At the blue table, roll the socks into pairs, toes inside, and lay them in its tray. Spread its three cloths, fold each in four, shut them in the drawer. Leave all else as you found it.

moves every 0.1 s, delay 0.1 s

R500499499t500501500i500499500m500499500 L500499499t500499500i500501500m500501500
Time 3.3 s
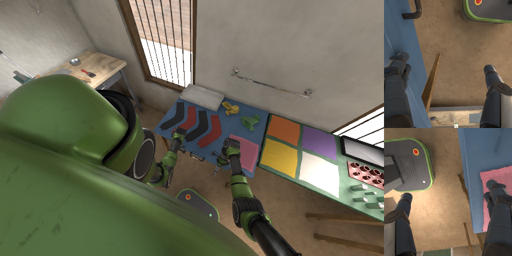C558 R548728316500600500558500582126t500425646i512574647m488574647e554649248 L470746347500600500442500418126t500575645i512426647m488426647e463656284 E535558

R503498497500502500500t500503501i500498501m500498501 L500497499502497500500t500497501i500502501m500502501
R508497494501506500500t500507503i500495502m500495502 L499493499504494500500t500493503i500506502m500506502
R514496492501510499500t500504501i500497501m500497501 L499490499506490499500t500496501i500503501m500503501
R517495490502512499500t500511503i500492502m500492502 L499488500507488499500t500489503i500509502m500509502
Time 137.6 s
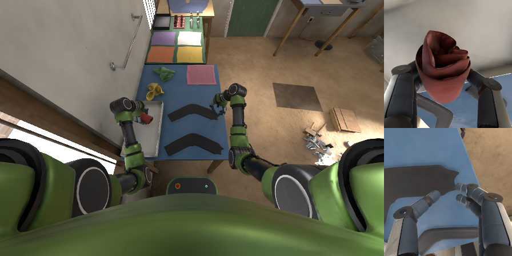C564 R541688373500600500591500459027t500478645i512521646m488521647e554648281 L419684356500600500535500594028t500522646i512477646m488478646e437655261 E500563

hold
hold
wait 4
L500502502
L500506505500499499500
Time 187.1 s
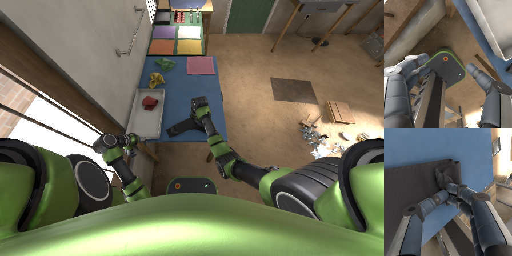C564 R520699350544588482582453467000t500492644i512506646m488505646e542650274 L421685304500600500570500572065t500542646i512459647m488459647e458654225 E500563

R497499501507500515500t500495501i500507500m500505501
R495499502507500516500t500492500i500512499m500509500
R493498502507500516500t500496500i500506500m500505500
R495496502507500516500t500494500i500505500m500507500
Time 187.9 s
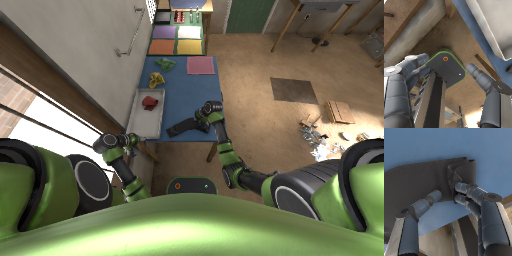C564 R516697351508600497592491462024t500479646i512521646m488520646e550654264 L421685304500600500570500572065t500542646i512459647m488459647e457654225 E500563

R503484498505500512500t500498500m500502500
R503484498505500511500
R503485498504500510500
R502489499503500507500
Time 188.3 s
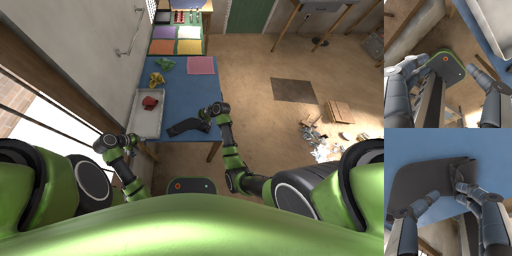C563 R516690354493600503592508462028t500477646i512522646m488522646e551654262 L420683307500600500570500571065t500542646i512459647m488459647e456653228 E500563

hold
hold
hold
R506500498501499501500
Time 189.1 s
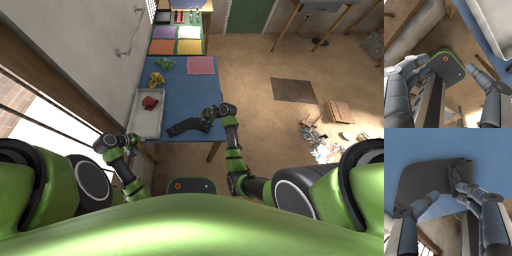C564 R520689350484598507591517464029t500476646i512522646m488522646e554656256 L421685304500600500570500572065t500542646i512459647m488459647e457654225 E500563

R519503495503499506500
R517504495503499507500
R515505496503499507500
R511506497503499507500
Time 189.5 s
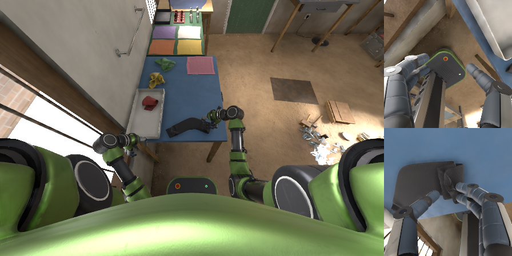C563 R526689352476597510590526465029t500476646i512522646m488522646e554655255 L420683307500600500570500571065t500542646i512459647m488459647e456653228 E500563

R507506498503499507500
R504508498
R502510498
R501513499
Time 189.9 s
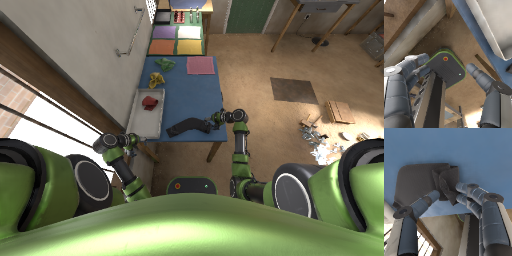C563 R528691351468594512588534467029t500476646i512522646m488522646e555655253 L420683307500600500570500571065t500542646i512459647m488459647e456653228 E500563

R500514499
R500515499
R500513499
R500509499
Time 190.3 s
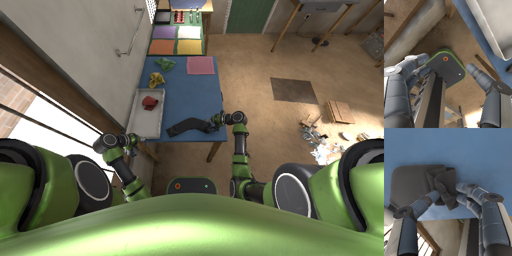C563 R529696351468594512588534467029t500476646i512522646m488522646e555655252 L420683307500600500570500571065t500542646i512459647m488459647e456653228 E500563

hold
hold
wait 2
R499500500500499501500t500502499i500499500m500499500
R499501500501499502500t500506498i500497499m500497499
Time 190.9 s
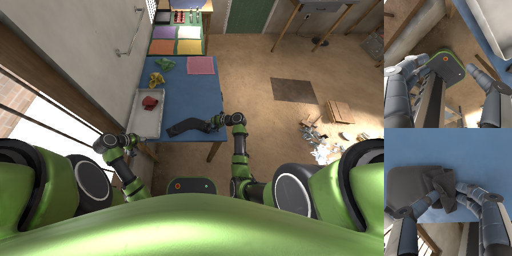C563 R531698353468594513588534467028t500476646i512522646m488522646e556655254 L422683310500600500570500571065t500542646i512459647m488459647e458652230 E500563

R498501500501500503500i500496499
R498501500501500503500
R498500500501500503500t500503500m500498500
R499500500
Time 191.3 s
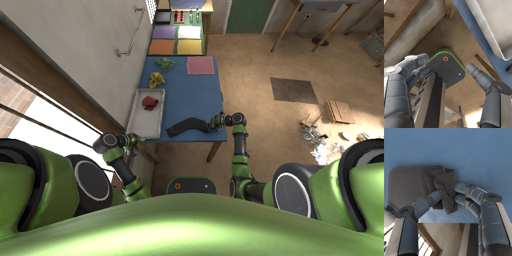C563 R528699351465593513587537468020t500481644i512519645m488519645e555655252 L420683307500600500570500571065t500542646i512459647m488459647e456653228 E500563

R499501500501500502500i500499500m500498500
R499501499501500502500t500502500i500498500m500498500
R499501499501500502500i500498500m500498500
Ri500498500
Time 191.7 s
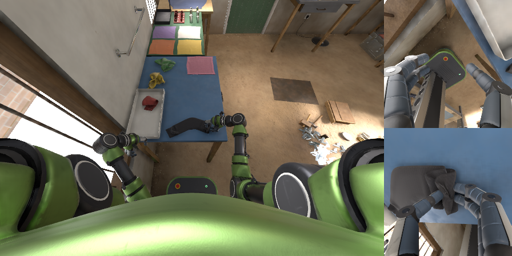C563 R530699354463592514586540468017t500483644i512517645m488517645e556655254 L422683310500600500570500571065t500542646i512459647m488459647e458652230 E500563

Rt500502499m500498500
Ri500499500
Ri500499500
Rt500501500
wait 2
Rt500501500i500499500
hold
Rm500499500
Rt500501500
hold
R500499499
R499496500499500497500t500501500i500499500
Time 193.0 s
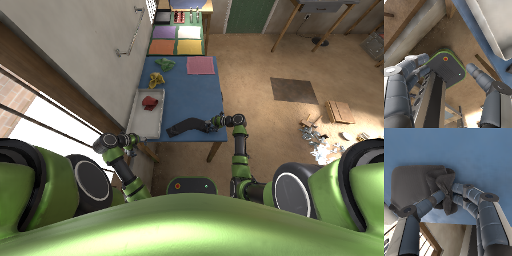C563 R527699351462591514586541469011t500486644i512514645m488514645e555655252 L420683307500600500570500571065t500542646i512459647m488459647e456653228 E500563

R497493501497500493500m500499500
R495490501496500489500
R494488501495500487500t500502500i500499500
R494488502495500485500m500499500
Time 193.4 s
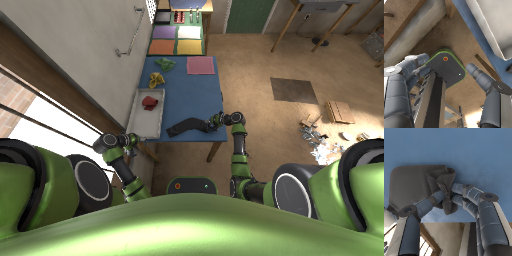C563 R527698352468594512588534468010t500487644i512514645m488514645e555655253 L420683307500600500570500571065t500542646i512459647m488459647e456653228 E500563

R493488503495500484500i500499500
R491490503494500483500i500498500m500498500
R490490503494499483500t500501500
R489490503493499482500m500498500
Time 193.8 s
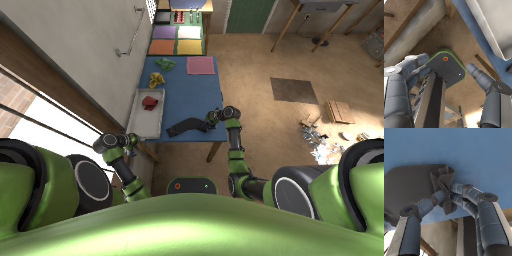C563 R525694352487599505593514466008t500488644i512513645m488513645e553654258 L420683307500600500570500571065t500542646i512459647m488459647e456653228 E500563

R488491504493500482500t500502500i500498500m500498500
R487492504493500481500
R486494504493500481500i500498500m500498500
R485497505493499481500t500502499
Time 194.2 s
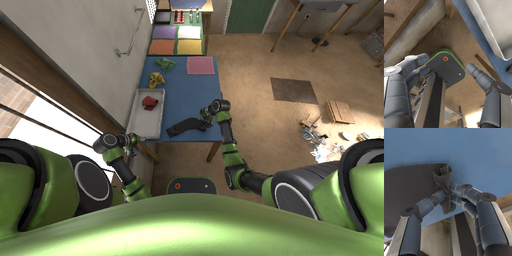C563 R521691354509600497594491467006t500489644i512512646m488512646e550653267 L420683307500600500570500571065t500542646i512459647m488459647e456653228 E500563

R485499505494499482500i500497499m500498499
R485502505494499482500t500502499m500498499
R485503504494500482500
R485505505494500483500m500498500
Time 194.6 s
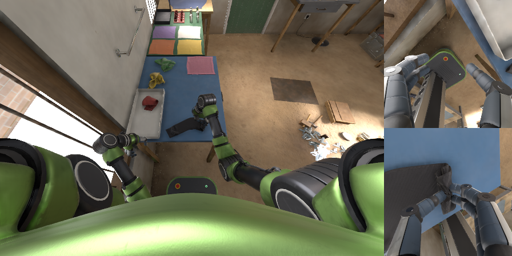C564 R517692353531594489589467469004t500490644i512511646m488511645e544651274 L421685304500600500570500572065t500542646i512459647m488459647e458654225 E500563

R486505505494499483500
R487507504495499485500
R487508504495499486500
R488510503496499487500
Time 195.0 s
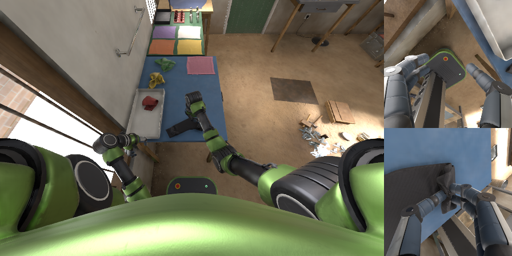C564 R513694355550585483581447473004t500490644i512511646m488511646e537646282 L421685304500600500570500572065t500542646i512459647m488459647e458654225 E500563

R490510503497499488500
R494507501t500502500
R497503500499500497500
hold
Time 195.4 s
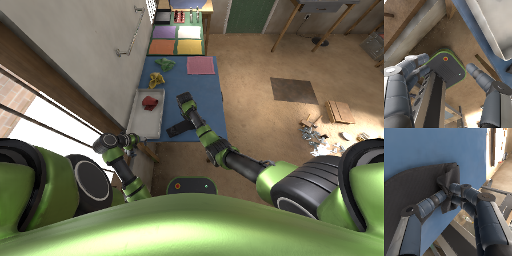C564 R509697356562576480572435476004t500490644i512511645m488511646e530642287 L421685304500600500570500572065t500542646i512459647m488459647e458654225 E500563

Rm500498499
hold
Rt500502499
R501499500501500503500
R501499500503500507500
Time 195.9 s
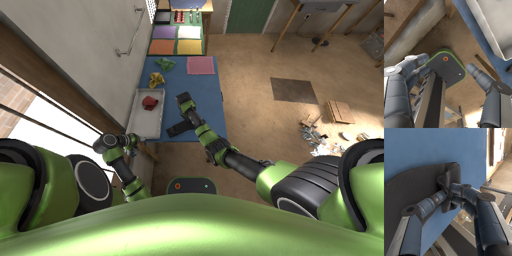C564 R509698356562576480572435476003t500490644i512511645m488511646e530641288 L421685304500600500570500572065t500542646i512459647m488459647e458654225 E500563

R500499499504500510500t500501500i500499500m500499500
R500498499504500512500t500496501i500502501m500502501
R499498500504500514500t500493502i500504501m500504501
R498498501505500515500t500492502i500505501m500506501
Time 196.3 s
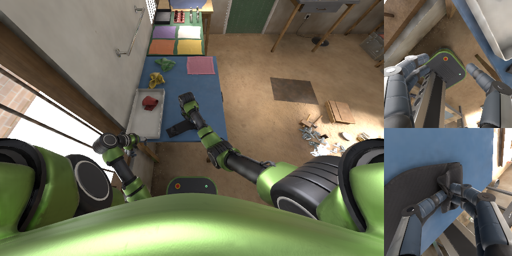C564 R509698356554582483578443474005t500490644i512511646m488511646e533644285 L421685304500600500570500572065t500542646i512459647m488459647e458654225 E500563

R496499501506500515500t500491500i500508500m500508500
R494499501506500516500t500496500i500504500m500504500
R495499500506500517500t500494500i500506500m500506500
R497498500506500517500
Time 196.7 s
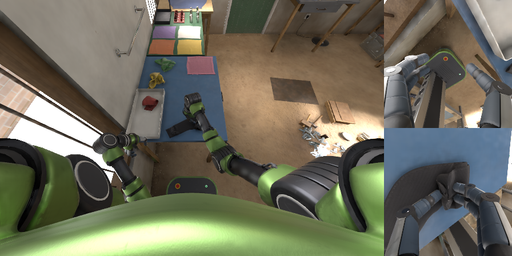C564 R507698356538592488587460471021t500480645i512518646m488518647e538647280 L421685304500600500570500572065t500542646i512459647m488459647e458654225 E500563

R500497499506500517500
R501495499506500517500i500502500
R503492499506500517500
R503490498505500517500
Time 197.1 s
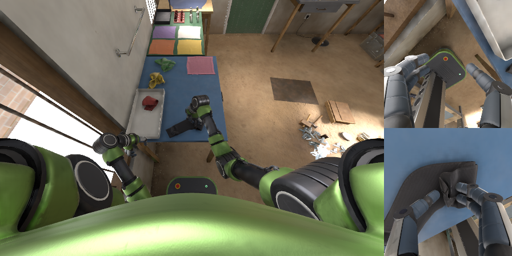C564 R505697357518598495593481469029t500476646i512522647m488522647e543650275 L421685304500600500570500572065t500542646i512459647m488459647e458654225 E500563

R504488498505500516500
R505487498505500515500
R506486498505500514500
R506486497505500514500
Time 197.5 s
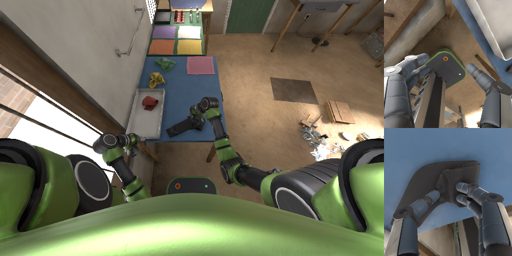C564 R506693357499600501595501469029t500476646i512523647m488522647e548653269 L421685304500600500570500572065t500542646i512459647m488459647e457654225 E500563

R506486497504500513500
R505487497503500511500
R504490498502500507500
hold
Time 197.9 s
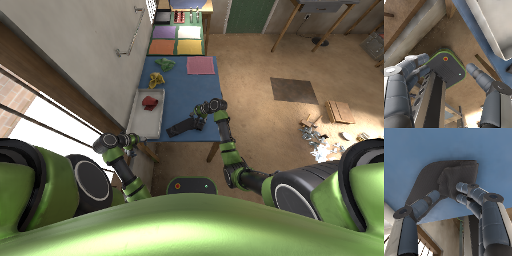C563 R507687359483598506593518469029t500476646i512523647m488522647e550653267 L421683307500600500570500571065t500542646i512459647m488459647e456653228 E500563

hold
hold
R505500497501500501500m500501500
R511501495502501503500t500499500i500501500m500502500
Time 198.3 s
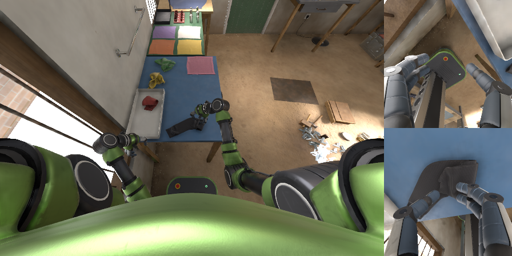C564 R508687356480598507593521469029t500476646i512523647m488522647e551654264 L421685304500600500570500572065t500542646i512459647m488459647e457654225 E500563

R516503494502502505500
R518504494502503506500t500498500i500502500m500502500
R517506494502503506500
R516507494503503506500t500498500i500502500m500502500
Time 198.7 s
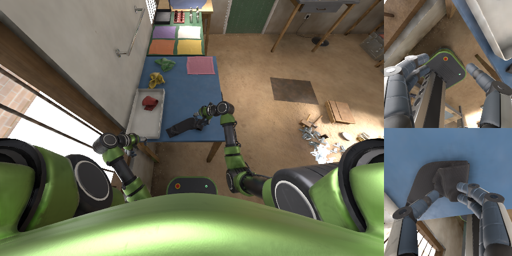C563 R513687357475596509591527467032t500475646i512524647m488524647e552654262 L421683307500600500570500571065t500542646i512459647m488459647e456653228 E500563

R513508495503503507500
R510509496503503507500
R505511497
R502513498
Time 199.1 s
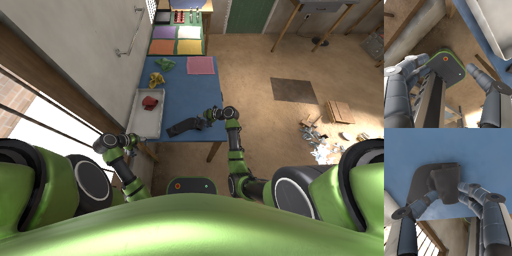C563 R517690356467594513587535465035t500473646i512525647m488526647e554655257 L421683307500600500570500571065t500542646i512459647m488459647e456653228 E500563

R501514499
R500515499
R500514499
R500513499
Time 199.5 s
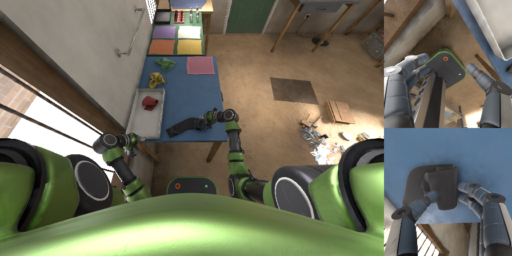C563 R517695356467593514586536465035t500473646i512525647m488526647e554655256 L420683307500600500570500571065t500542646i512459647m488459647e456653228 E500563

R500509499
hold
hold
hold
R500501499500500501500t500503499i500498500m500498500
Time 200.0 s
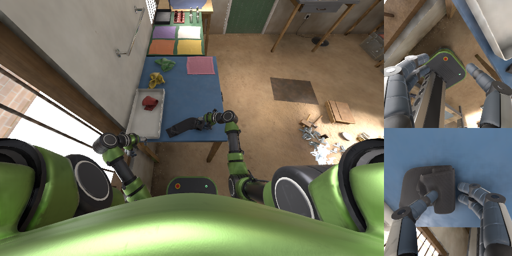C563 R519698358467593514586536465035t500473646i512525647m488525647e555654258 L422683310500600500570500571065t500542646i512459647m488459647e458652230 E500563

R499501500501500502500t500506498i500496499m500496499
Rt500506498i500496499
R498501500501500502500t500504499
R499501500501500502500t500503500i500497500m500498500
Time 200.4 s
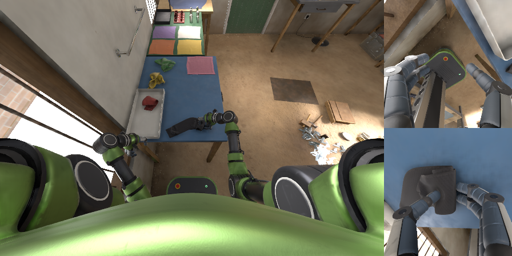C563 R517698356465593515586538465026t500478644i512522646m488522646e554655255 L420683307500600500570500571065t500542646i512459647m488459647e456653228 E500563

R499501500501500502500m500498500
R499501499501500502500t500502500m500498500
R499501499501500502500t500503500i500498500m500498500
R499501500501500503500i500498500m500498500
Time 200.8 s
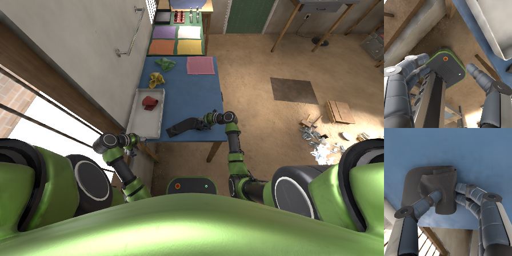C563 R518698358463592516585540465021t500481644i512519646m488519645e556654257 L422683310500600500570500571065t500542646i512459647m488459647e458652230 E500563

R499501500i500498500m500498500
R499501500t500502499i500498500m500498500
Rt500503499i500498500m500498500
hold
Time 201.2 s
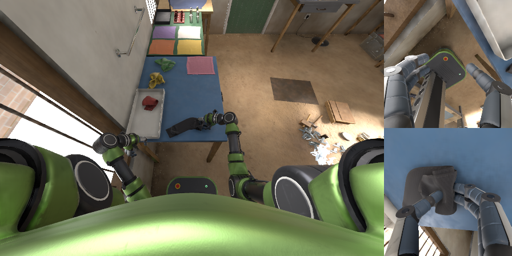C563 R518699358461591516584542466016t500483644i512516645m488516645e556654257 L422683310500600500570500571065t500542646i512459647m488459647e458652230 E500563

Rt500502500
Ri500499500m500499500
hold
Rt500502500i500499500m500499500
hold
Ri500499500m500499500
Ri500498500m500498500
Rt500502499
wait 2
Rt500502500
hold
R500499499
R498496500499500496500i500498500m500498500
R497492500497499492500t500502499
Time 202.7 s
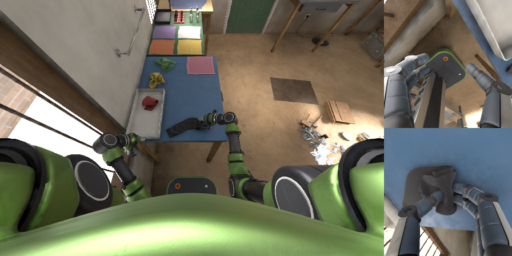C563 R516699356461591516584542466012t500486644i512514646m488515645e554655255 L420683307500600500570500571065t500542646i512459647m488459647e456653228 E500563

R495488501496498488500t500503499
R494487501495497486500
R492486502494497485500i500498499
R491488502494497484500
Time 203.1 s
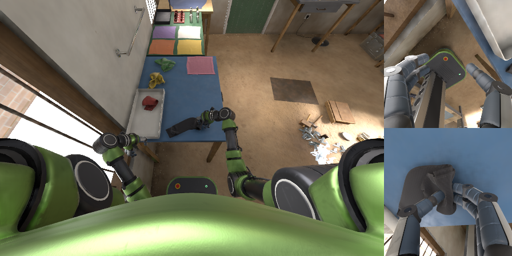C563 R514696357474596511590528466010t500487644i512514646m488514646e553654258 L420683307500600500570500571065t500542646i512459647m488459647e456653228 E500563

R490488502494496483500m500498499
R489490502494495482500
R487490502494494481500
R486491503494494480500m500498500
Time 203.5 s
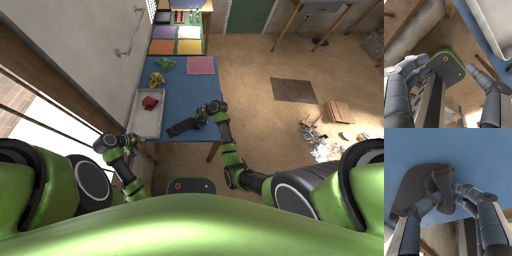C563 R511692357494600503595506470010t500487644i512513646m488514645e550653266 L420683307500600500570500571065t500542646i512459647m488459647e456653228 E500563

R485493503494493480500
R484495503494493480500
R484498503495493481500
R483500503496492481500i500498500
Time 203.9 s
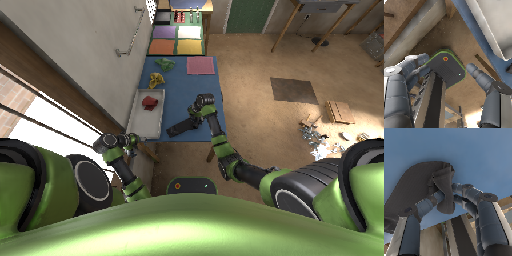C564 R507692356519598496596481479010t500487644i512513646m488514646e544651274 L421685304500600500570500572065t500542646i512459647m488459647e457654225 E500563

R483502502497492481500
R482503502498492481500
R483504502498492482500
R483505503498492483500m500498499
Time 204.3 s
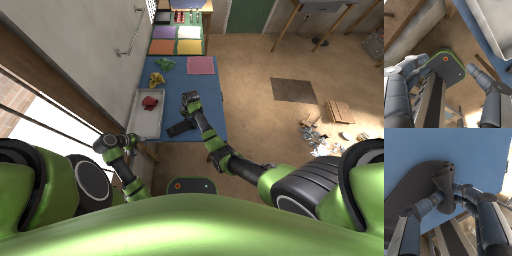C564 R501692357541591495590458488010t500487644i512513646m488513646e536647281 L421685304500600500570500572065t500542646i512459647m488459647e458654225 E500563

R485506502498492484500
R485507502499493485500
R487508501500493487500
R488508501500494489500
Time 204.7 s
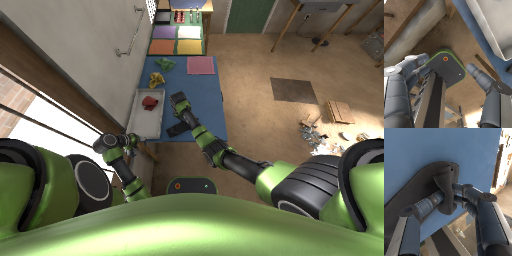C564 R496695358559581498581441497009t500487644i512513646m488513646e527641286 L421685304500600500570500572065t500542646i512459647m488459647e458654225 E500563

R493506500500496493500t500503500
R497503500500498496500
Ri500497499
Rm500497500
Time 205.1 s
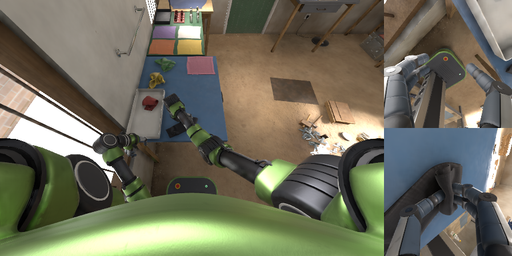C564 R494697358566575501575434501009t500488644i512513646m488513646e522638288 L421685304500600500570500572065t500542646i512459647m488459647e458654225 E500563

Rt500503499
hold
Ri500496499
Rm500497499
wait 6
R500499499500500504500
R500499499500500508500t500502499i500498499m500498499
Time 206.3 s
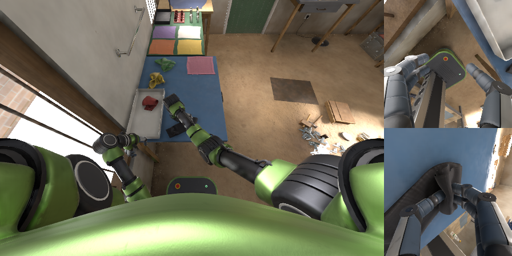C564 R494697358566575501575434501008t500488645i512513646m488513646e522638288 L421685304500600500570500572065t500542646i512459647m488459647e458654225 E500563

R499498499500500511500t500498500i500501500m500501500
R497498499500500513500t500495501i500504500m500504500
R493499500500500514500t500487501i500512501m500512501
R491500499500500515500t500486500i500513500m500512500
